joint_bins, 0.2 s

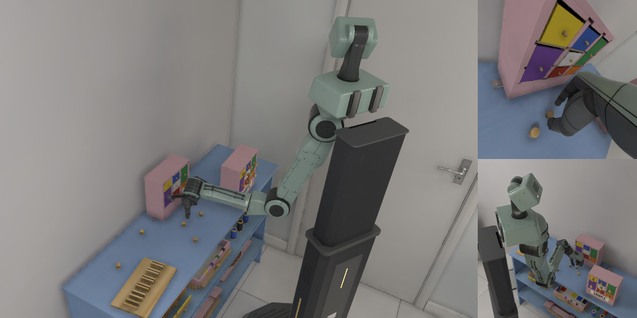R joints -49 11 85 -35 -84 71, 498 318 47, 0 0 -100, 93 -38 0, 19, tips 19 30 148, 20 82 150, 8 53 90, -14 48 80. Torso joints 756. Base. Camera -850 931 1375, 69 -44 -57, -49 -87 8

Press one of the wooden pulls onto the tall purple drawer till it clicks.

128 128 120 128 135 132 42 128 128 128 128 128 128 128 128 128 128 128 128 128 128 128 128
